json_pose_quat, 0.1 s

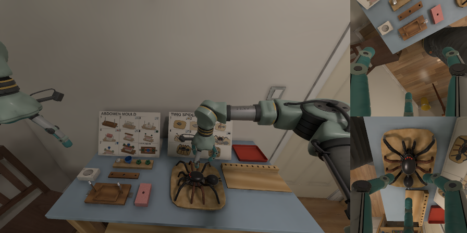R 485 -111 199, 0 0 -100, 85 -52 0, 67, tips 0 -42 147, 36 21 146, -36 21 147. L 368 400 396, 0 0 -100, 0 -100 0, 142, tips 0 82 147, 71 -41 147, -71 -41 147. Base. Camera 116 3 632, 87 1 -50, 1 -100 0
{"right": {"position": [0.485, -0.111, 0.199], "rotation": [0.001, -0.872, -0.490, 0.001], "gripper": 0.067, "thumb": [0.000, -0.042, 0.147], "index": [0.036, 0.021, 0.146], "middle": [-0.036, 0.021, 0.147]}, "left": {"position": [0.368, 0.400, 0.396], "rotation": [0.000, 1.000, 0.000, -0.001], "gripper": 0.142, "thumb": [0.000, 0.082, 0.147], "index": [0.071, -0.041, 0.147], "middle": [-0.071, -0.041, 0.147]}, "base": [0.000, 0.000, 0.000]}

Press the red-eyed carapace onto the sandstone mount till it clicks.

{"right": {"position": [0.486, -0.111, 0.208], "rotation": [0.000, -0.872, -0.490, 0.002], "thumb": [0.000, -0.042, 0.146]}}
